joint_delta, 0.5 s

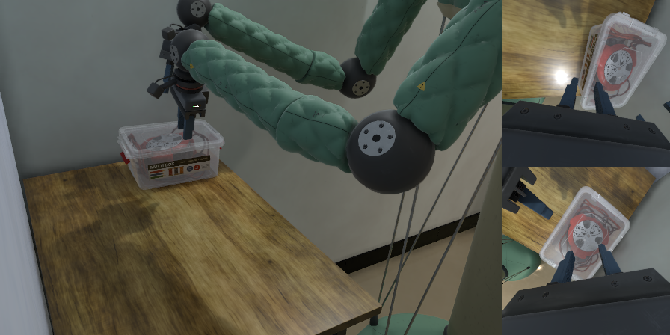R joints 14 14 -6 104 28 -99 123, 751 -256 982, 24 24 -94, 92 -35 15, 45. L joints 36 14 -58 91 41 -82 79, 723 -128 928, 11 -29 -95, 35 -88 31, 31. Torso joints 945. Camera 657 898 1326, -8 -90 -44, -100 8 3

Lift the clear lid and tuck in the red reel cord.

R500499500501499500501500 L498467491436483536484500
